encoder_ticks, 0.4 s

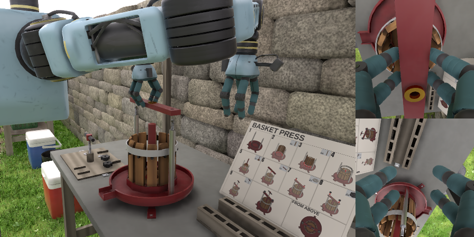R joints 105 66 -92 101 -82 100 15, 465 -327 371, 0 0 -100, -94 -34 0, 44, tips 18 -30 131, 19 30 131, -19 30 131, -19 -29 131. L joints 86 34 -76 112 -94 100 76, 425 77 334, 9 -2 -100, 100 -2 9, 29, tips 18 22 130, 19 -24 130, -19 -23 130, -19 22 131. Torso joints 732. Base. Camera -33 -768 493, 56 80 -22, 82 -57 3
3238,2805,1006,3200,1114,3189,2224,44,18,-30,131,19,30,131,-19,30,131,-19,-29,131,3029,2435,1180,3327,982,3183,2914,29,18,22,130,19,-24,130,-19,-23,130,-19,22,131,732,0,0,2048

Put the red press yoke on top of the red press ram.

3238,2805,1006,3201,1114,3189,2224,44,18,-30,131,19,30,131,-19,30,131,-19,-29,131,3013,2440,1166,3334,963,3168,2920,14,18,-6,119,19,20,103,-19,20,104,-19,-21,105,733,0,0,2048
